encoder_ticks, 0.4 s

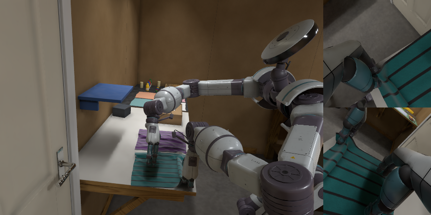R joints 104 29 -88 94 98 -54 -32, 689 88 903, -1 0 -100, 0 100 0, 94, tips 21 0 154, 30 115 155, 6 115 155. L joints 94 60 -84 130 70 -96 159, 522 209 870, 0 -46 -89, -1 -89 46, 0, tips 19 -50 153, 31 -60 154, 5 -63 156. Torso joints 451. Base. Camera 620 1102 1509, 4 -95 -32, -100 -7 7
3227,2376,1041,3112,3165,1437,1685,94,21,0,154,30,115,155,6,115,155,3115,2736,1090,3532,2840,961,3860,0,19,-50,153,31,-60,154,5,-63,156,451,0,0,2048

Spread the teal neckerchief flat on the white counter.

3217,2319,1052,3027,3170,1429,1651,94,21,1,154,30,115,155,6,115,155,3115,2737,1090,3532,2840,961,3860,0,25,-78,141,28,-42,146,7,-51,149,451,0,0,2048
